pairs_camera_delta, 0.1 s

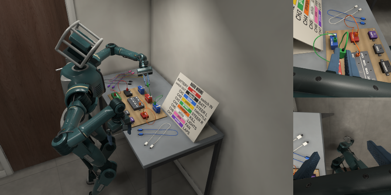R -140 210 1284, 0 82 57, -76 37 -54, 110. L 6 -103 1784, 20 94 -28, -98 19 -6, 13. Base. Camera 1109, -1 -82 -57

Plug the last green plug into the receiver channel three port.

R: position x=+0 y=+0 z=+0 rotation rx=-0.1 ry=+0.0 rz=+0.0 | L: position x=-47 y=+29 z=+12 rotation rx=-11.0 ry=-7.3 rz=-3.9 grip=-13 | base forward=+0 left=+0 turn_left=+0.0
